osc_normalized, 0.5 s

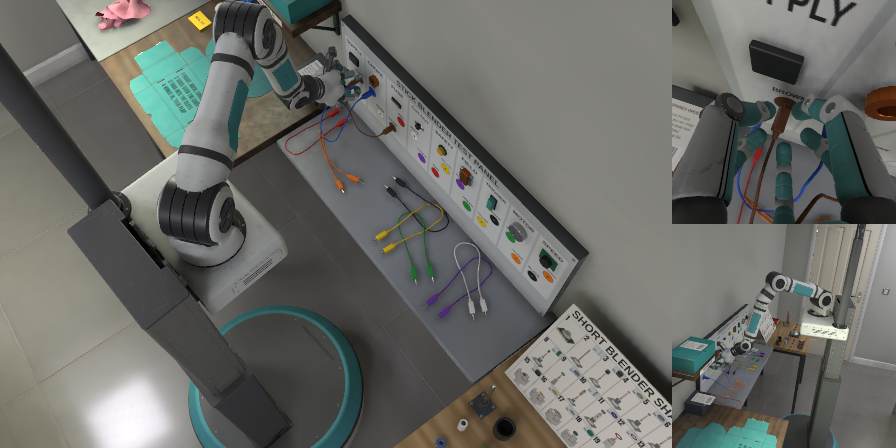R 669 290 219, 79 7 -61, -36 -75 -56, 38, tips 0 -27 147, 25 -8 147, 16 21 147, -16 22 146, -26 -8 147. Base. Camera -69 -649 1692, 25 38 -89, 75 -66 -7

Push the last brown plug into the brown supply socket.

[-0.037, 0.003, -0.004, 0.000, 0.000, 0.000, 0.52, 0.000, 0.000, 0.000, 0.000, 0.000, 0.000, 0.000, 0.000, 0.000, 0.000, 0.000, 0.000, 0.000, 0.000, 0.000, 0.000, 0.000, 0.000]
